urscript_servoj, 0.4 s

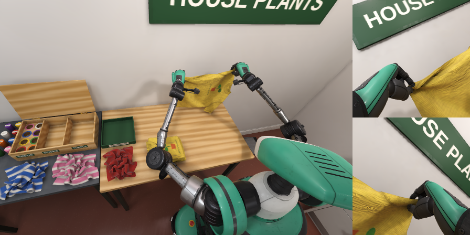R joints 85 36 -53 84 17 -54 49, 753 -196 394, 72 -3 -69, 69 -3 72, 0, tips 12 41 122, 17 54 124, 7 45 63, -10 43 56, -22 41 51. L joints 79 36 -48 79 46 -34 28, 754 141 365, 64 -34 -68, -69 13 -71, 0, tips 8 -45 122, 18 -45 122, 6 -45 63, -10 -43 56, -22 -42 51. Torso joints 233. Base. Camera -17 449 971, 60 -24 -76, -25 -96 10
servoj([1.4800, 0.6244, -0.9217, 1.4663, 0.3033, -0.9501, 0.8535]) # right
rq_move(255) # right
set_thumb([0.012, 0.041, 0.122]) # right
set_index([0.017, 0.054, 0.124]) # right
set_middle([0.007, 0.045, 0.063]) # right
set_ring([-0.010, 0.043, 0.056]) # right
set_little([-0.022, 0.041, 0.051]) # right
servoj([1.3858, 0.6240, -0.8433, 1.3810, 0.8033, -0.6010, 0.4922]) # left
rq_move(255) # left
set_thumb([0.008, -0.045, 0.122]) # left
set_index([0.018, -0.045, 0.122]) # left
set_middle([0.006, -0.045, 0.063]) # left
set_ring([-0.010, -0.043, 0.056]) # left
set_little([-0.022, -0.042, 0.051]) # left
set_torso([0.233])
set_base([0.000, 0.000, 0.0000])

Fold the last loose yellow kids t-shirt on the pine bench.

servoj([1.3958, 0.7083, -0.9074, 1.6350, 0.2981, -1.0203, 0.8995]) # right
set_thumb([0.019, 0.069, 0.108]) # right
set_index([0.022, 0.026, 0.109]) # right
set_little([-0.021, 0.041, 0.051]) # right
servoj([1.2824, 0.6989, -0.8192, 1.5600, 0.6932, -0.6610, 0.6052]) # left
set_thumb([0.019, -0.071, 0.108]) # left
set_index([0.022, -0.024, 0.109]) # left
set_little([-0.021, -0.042, 0.051]) # left
set_base([0.000, 0.000, -0.0002])
